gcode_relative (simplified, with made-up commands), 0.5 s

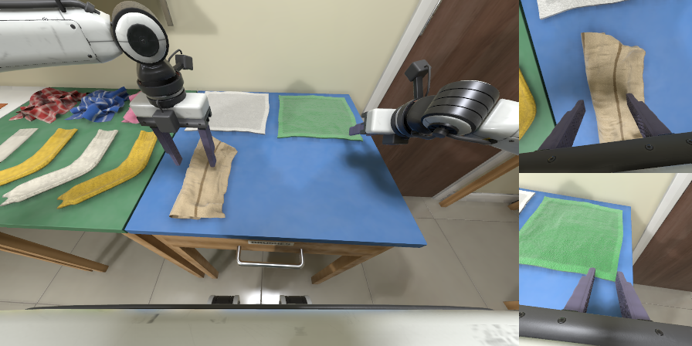R 561 -297 853, 70 -4 -71, -5 -100 0, 39. L 450 164 851, 1 0 -100, -6 -100 0, 78. Base. Head 0 52. Camera 145 0 1182, 62 0 -78, 0 -100 0

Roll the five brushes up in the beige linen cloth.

T2 G91 G1 X-0.5 Y-0.9 Z-24.4
